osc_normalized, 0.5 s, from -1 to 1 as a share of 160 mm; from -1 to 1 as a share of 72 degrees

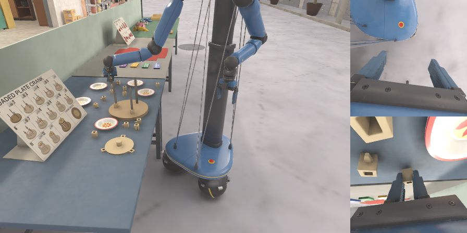R 362 -634 29, -32 -54 -78, 86 -51 0, 22. L 115 216 62, 0 0 -100, 0 100 0, 94. Base. Camera 1274 859 681, -64 -58 -50, -68 73 1

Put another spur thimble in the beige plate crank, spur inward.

[0.107, 0.310, 0.509, 0.122, 0.015, 0.200, 0.67, 0.000, 0.000, 0.000, 0.000, 0.000, 0.000, -1.00, 0.000, 0.000, 0.000]
